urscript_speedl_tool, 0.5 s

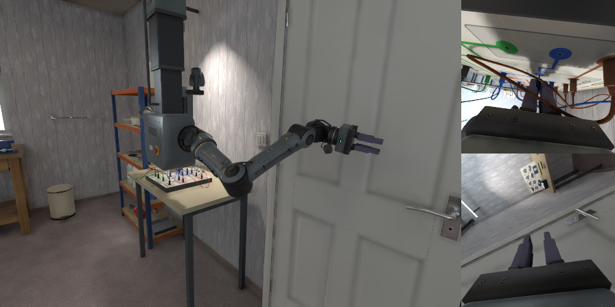R 487 123 754, 80 16 -58, 2 96 29, 25. L -396 489 1733, 44 61 -66, 84 0 55, 11. Base. Camera 1355, 0 20 98, 100 -2 0

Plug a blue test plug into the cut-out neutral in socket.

speedl(in_tool([0.000, 0.000, 0.000, 0.00, 0.00, 0.00]), a=5) # right
rq_move(186) # right
speedl(in_tool([0.013, -0.002, 0.012, 0.01, 0.04, -0.01]), a=5) # left
rq_move(254) # left
set_base([0.000, 0.000, 0.000])
